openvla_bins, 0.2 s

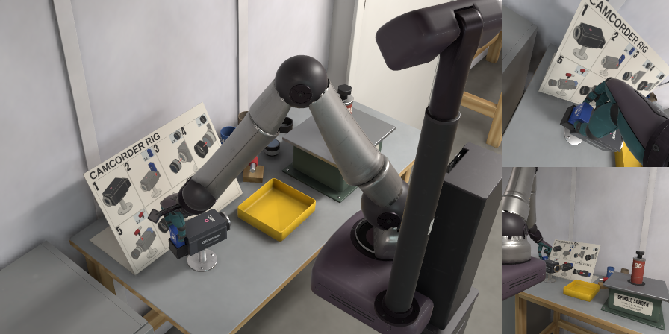R -187 158 1594, -1 76 65, -56 -54 63, 22, tips 15 20 124, 15 70 125, 6 45 63, -10 42 56, -22 42 51. Camera 1298, 0 -77 -64

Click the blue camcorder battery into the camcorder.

128 128 128 128 128 128 89 128 123 128 128 135 128 128 127 132 128 127 129 128 126 130
